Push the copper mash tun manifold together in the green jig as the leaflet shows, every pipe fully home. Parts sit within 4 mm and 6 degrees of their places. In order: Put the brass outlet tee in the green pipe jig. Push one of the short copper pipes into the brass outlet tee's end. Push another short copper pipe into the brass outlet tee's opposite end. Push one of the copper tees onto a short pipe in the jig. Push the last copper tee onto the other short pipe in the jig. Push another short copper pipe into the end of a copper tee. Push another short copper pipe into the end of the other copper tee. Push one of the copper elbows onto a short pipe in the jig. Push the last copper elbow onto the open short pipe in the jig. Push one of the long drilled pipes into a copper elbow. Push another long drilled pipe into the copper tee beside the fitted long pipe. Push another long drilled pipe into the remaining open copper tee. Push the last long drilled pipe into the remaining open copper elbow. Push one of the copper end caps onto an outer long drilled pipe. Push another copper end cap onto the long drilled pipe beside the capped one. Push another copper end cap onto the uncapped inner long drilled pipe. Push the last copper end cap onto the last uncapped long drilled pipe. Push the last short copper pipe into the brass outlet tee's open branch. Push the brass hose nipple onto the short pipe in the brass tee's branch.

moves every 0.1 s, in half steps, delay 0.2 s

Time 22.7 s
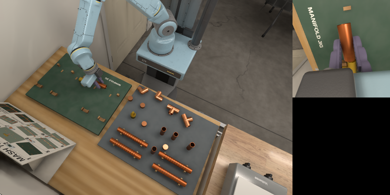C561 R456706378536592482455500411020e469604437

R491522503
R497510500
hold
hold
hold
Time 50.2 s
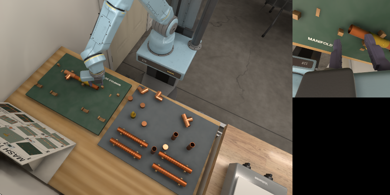C561 R464703373500600500403500475040e502592413

R617502465500450500500
R614502465500450500500
R616504463500450500503
R617502465500450497500
R613502467500450497500
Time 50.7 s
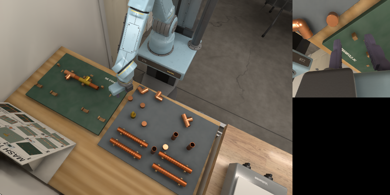C561 R496704364499600500426500433042e516589410

R613504467500450500500
R616504466500452500500
R617502465500450500500
R614502465500450500500
R616504463500450500500
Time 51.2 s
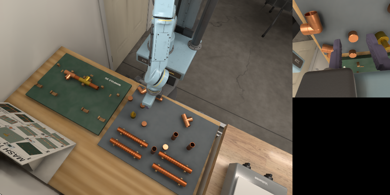C561 R528704354500600500465500406043e527590405

R617506465501450498503
R613506467500452497500
R606508467498454499500e546522469
R592512474500460500500
R571516479500468500500
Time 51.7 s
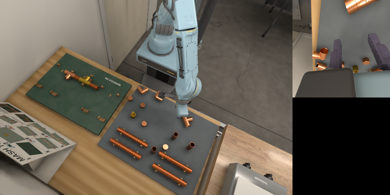C561 R559706345500600500511500401046e539595396

R541516487500482500500
R521512495498492499500
R507506497
R500502500500500500500
hold
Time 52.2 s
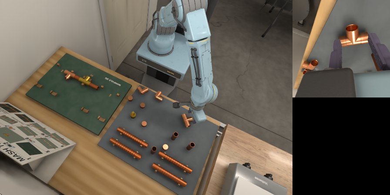C561 R570709342500600500527500404046e544599391

hold
R498512499
R500526497500502500500
R502536494
R503536492500502500500
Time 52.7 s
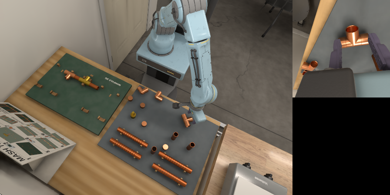C561 R569712342500600500527500404046e544601389

R503526492
R503514492
hold
hold
R500498500500500500460
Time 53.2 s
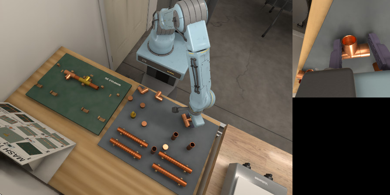C561 R570718340500600500526500403046e546605386

R500500500500500500460
R498500499500500500460
R499500502500500500461
R500500500
hold
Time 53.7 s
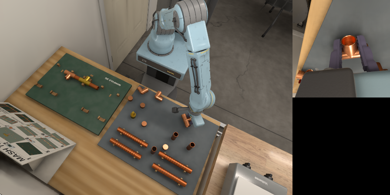C561 R570718340500600500526500403026e545605386

hold
hold
R500492500
R497486500500502500500
R483478503498510499500
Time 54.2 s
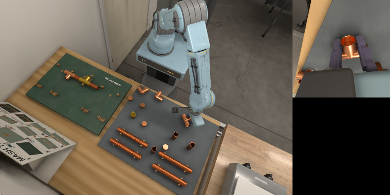C561 R570717340500600500526500403025e545605386

R465472508500520500500
R439470514500536500500
R417474518500552500500
R400480521500562500500
R389486523500568500500
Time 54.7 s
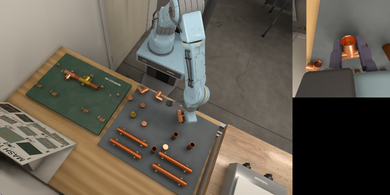C561 R557711342500600500499500400025e539598392

R384488524500570500500
R384486527502570501500
R387486526502570501500
R382488525500572500500
R382488525500572500500
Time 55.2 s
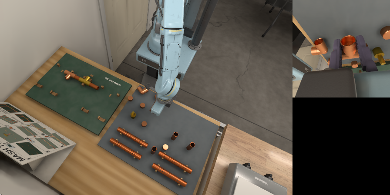C561 R526707349500600500437500422025e528593400

R385488525502570501500e474496513
R386488523502570501500
R386488523500570503500
R382488525499572502500
R384488527500570500500
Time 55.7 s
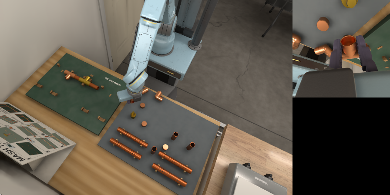C561 R495703356500600500402500479025e519592404

R388492524500568500500
R397498521502562501500
R417512518502550501500
R439528514500538500500
R464540509500522500500
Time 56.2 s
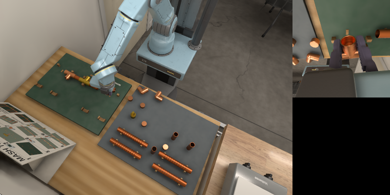C561 R466703362501600500408500539025e508596403

R482542505499508502500
R494532501499502502500
R499520502
hold
hold
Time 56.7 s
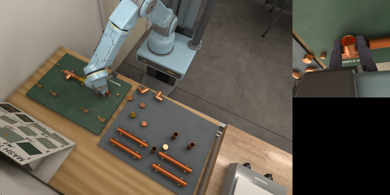C561 R461712363500600500412500548025e503601399

hold
R500502500
R499504502
R499506504
R499508504
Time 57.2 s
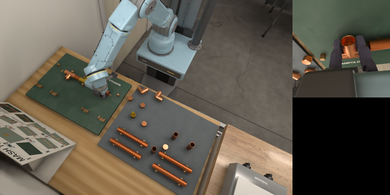C561 R461713363500600500412500548025e503602398

R499508504
R499508504
R499508504
R497506505
R492504504
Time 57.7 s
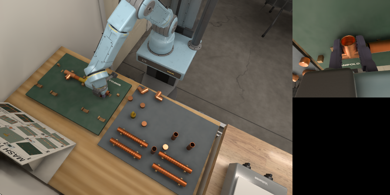C561 R460715365500600500412500548025e502603398

R492500504
R492500504
R491500506
R491500506
R489500505
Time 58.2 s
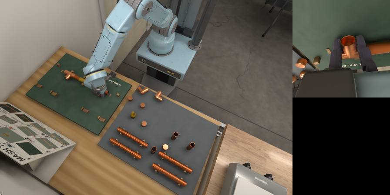C561 R458715366500600500412500548025e500603399

R491500503
R492500504
R495500504
R495500504
hold
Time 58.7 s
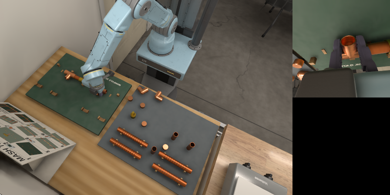C561 R456715367500600500412500548025e499603399

R497500500
hold
hold
R500500500502500501511
hold
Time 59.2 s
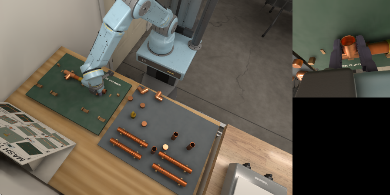C561 R456715367500600500412500548025e498603399

R500500500500500500500
hold
hold
hold
hold
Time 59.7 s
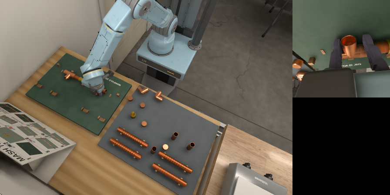C561 R456715367500600500412500548037e498603399

R501498498
R501490498
R502478497
R510460492504494498500
R524446487508484496500
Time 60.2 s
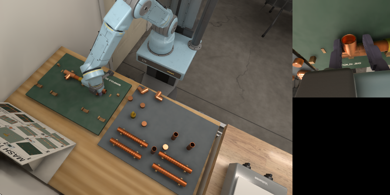C561 R456713367500600500412500548037e500602400

R542436478513468495500
R558432472519454494503
R574434464523444494500
R586436457528434495500
R594448453532432500500
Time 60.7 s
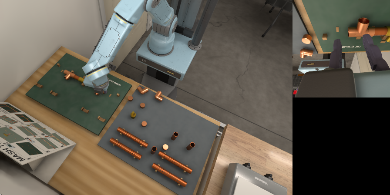C561 R469696361502599515401500516040e510596401

R596462450531430504500
R601476446530430506500
R598488446529432511500e575518459
R598496444526430515500e582522459
R602498442523430519500
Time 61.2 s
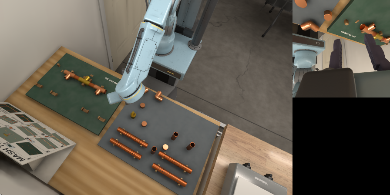C561 R495686347480591537412500452040e528598394

R604498438522430520500
R602498437520432524500
R599498438513432526500
R602500437511430527500
R601510436508432527500
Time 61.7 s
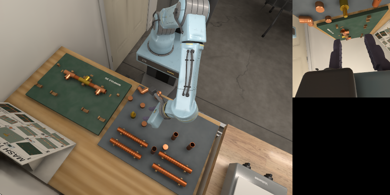C561 R523685330439575526461500408040e552605386

R600520433504432529500
R599532435498430530500
R597544438495430528500
R584546446493438524500
R571542454494448520500
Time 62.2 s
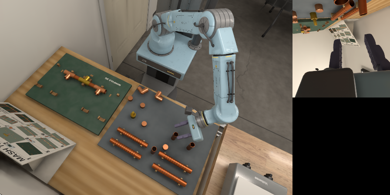C561 R550692313418554479525500403040e574615385

R549530468493464514500
R531520480494476508500
R514510490498488503500
hold
hold
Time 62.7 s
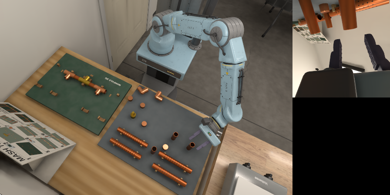C561 R563699305423542452554500416040e584621385

R497502500
hold
R497512500
R497524500
R498540499
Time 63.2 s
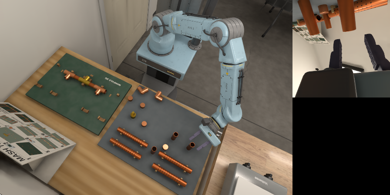C561 R562700305423542451554500416040e584622385

R498550499
R501548498
R503536495
R505520493
R503510495
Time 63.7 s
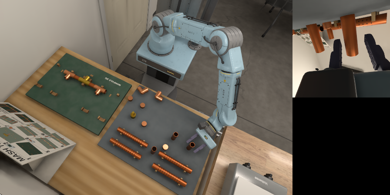C561 R563711304423542452554500416040e586630381

hold
hold
R500500500500500500460
hold
hold
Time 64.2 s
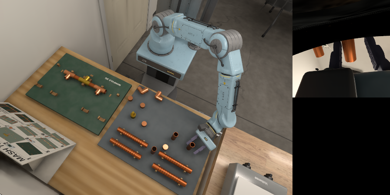C561 R563712303423542452554500416038e586631381

hold
hold
hold
hold
hold
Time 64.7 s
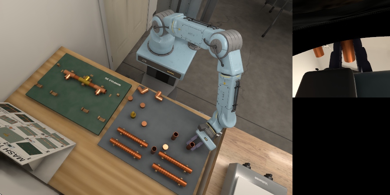C561 R563712303423542452554500416020e587631381

R498492499
R497482500500500497500
R491468506502504494500
R481454513507508490500
R466434525510514482500
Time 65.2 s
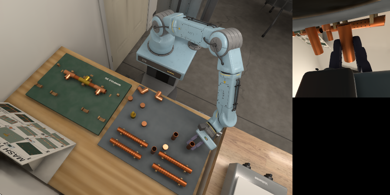C561 R562709304424544453553500415020e585628382

R452424535513520475500
R441420542516524470500
R434420549517526465500
R429434553513526463500
R421448557512528462500
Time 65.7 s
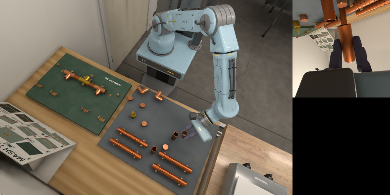C561 R549689314430566472537500407020e566606389

R415468563512528462500
R411484565510528461500
R407496567509528460500
R406502569506528460500
R406502569503528461500
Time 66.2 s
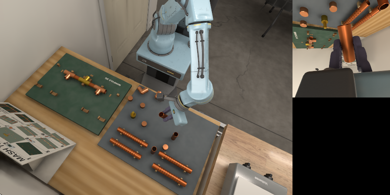C561 R526681331455589494512500401020e542592401

R403502569501528460500
R403504569499528460500
R408508565496528461500
R416522561494528459500
R421538554493526461500
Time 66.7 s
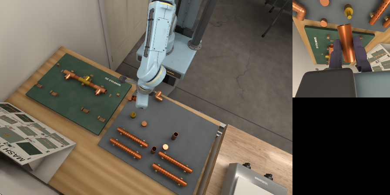C561 R501682349490600501486500401020e521586414

R426558551490526462500
R434572546489526463500
R440578541488526465500
R445578537487524466500
R458566529488518475500
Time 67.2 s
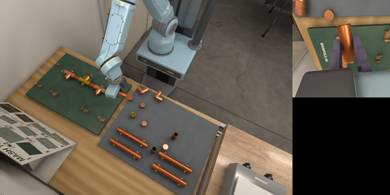C561 R482699362525596490462500408020e496592418

R470554523491512484500
R482536512496508492500
R491520506498504496500
R499508502
hold
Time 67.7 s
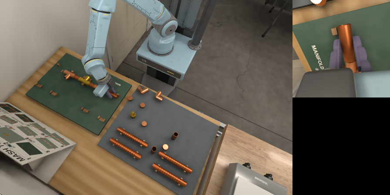C561 R474711367537591480452500412020e479601422

hold
R500500500
hold
R497502500
R496504502
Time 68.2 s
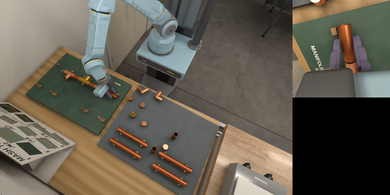C561 R474712367537591480452500412020e479602422

R496508502
R496510502
R495508504
R492508504500502500500
R492506504
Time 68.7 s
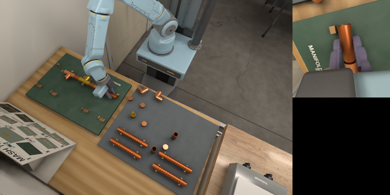C561 R473714368537591480452500412020e477603421

R492504504
R492502504
R491500506
R489500505
R489500505500498500500
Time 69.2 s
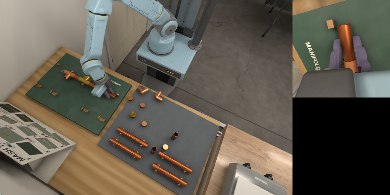C561 R470715369536591479451500413020e476604422

R491500506
R491500506
R493500503
R496500502
hold
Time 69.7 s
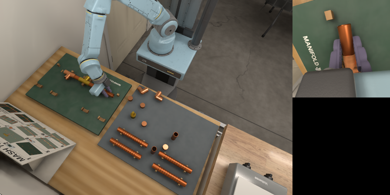C561 R468715370537591480452500412020e475604423

hold
hold
R497500500500500500511
hold
hold
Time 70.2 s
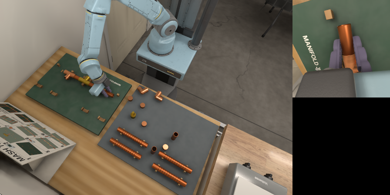C561 R468715370537591480453500412020e475604423

hold
hold
hold
hold
hold
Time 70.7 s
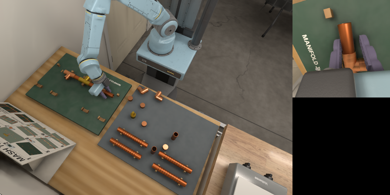C561 R468715370537591480452500412031e475604423

R502500501
hold
hold
hold
R503500500
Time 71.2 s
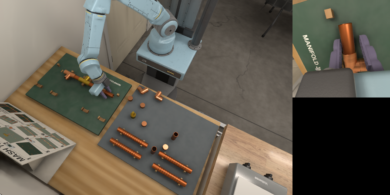C561 R468715371537591480452500412031e475604423

R503498500
R503492500
R504482501502500501500
R511466498502500504500e536472498
R518452491506496509504
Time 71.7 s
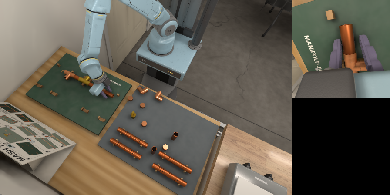C561 R469713371537591480452500412031e476603424

R534444480509492518500
R549444468514490529508
R567450456518486537500e598460471
R579458446518482544509e588472471
R584470442518482547500e578484464
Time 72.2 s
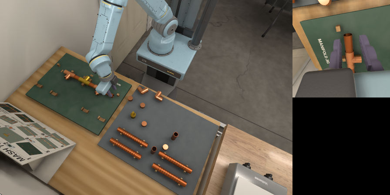C561 R480699364518598492459500409031e498591418

R586482443516482547500e568498455
R583490441514484546500e560508449
R578496444512486542500e562516443
R578498444511484544500e575522438
R580498444510484546500e586526436
